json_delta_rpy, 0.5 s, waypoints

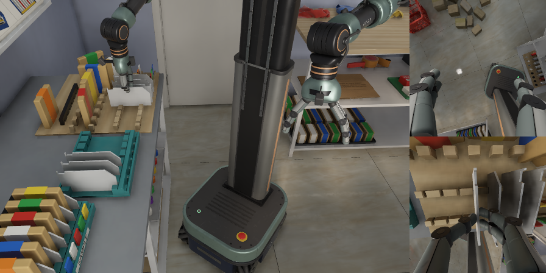R 204 -401 105, -9 -6 -99, -78 -61 11, 0, tips 0 -8 145, 12 8 146, -12 8 146. L 203 308 222, 16 16 -98, 21 -97 -12, 126, tips 0 75 145, 12 -74 147, -12 -74 147. Base. Camera 881 442 741, -62 -44 -65, -58 82 0

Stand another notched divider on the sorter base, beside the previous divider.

{"right": {"position": {"x": 72.3, "y": 36.8, "z": 59.3}, "rotation": {"roll": -0.5, "pitch": -0.1, "yaw": 0.0}, "thumb": {"thumb_x": 0.0, "thumb_y": 12.2, "thumb_z": -6.0}, "index": {"index_x": 0.0, "index_y": -8.8, "index_z": -4.0}, "middle": {"middle_x": 0.0, "middle_y": -8.6, "middle_z": -4.0}}, "left": {"position": {"x": -0.2, "y": -0.2, "z": 0.1}}}
